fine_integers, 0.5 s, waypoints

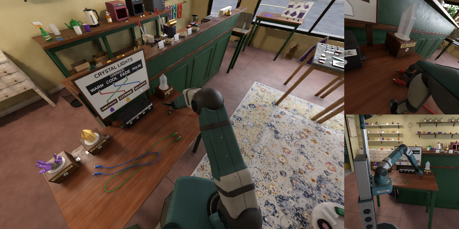R 619 373 839, -10 35 -93, 99 6 -8, 43, tips 15 7 118, 15 86 119, 6 44 74. Base. Camera 13 192 1577, 60 16 -78, 25 -97 0
61861,37325,83931,-19417,-20365,-2679,4273,1490,719,11847,1525,8624,11945,611,4359,7395,0,0,0

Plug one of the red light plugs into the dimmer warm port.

61810,37460,83128,-19429,-20317,-2606,3972,1488,1019,11547,1444,8193,11328,609,4358,7384,-1,0,2
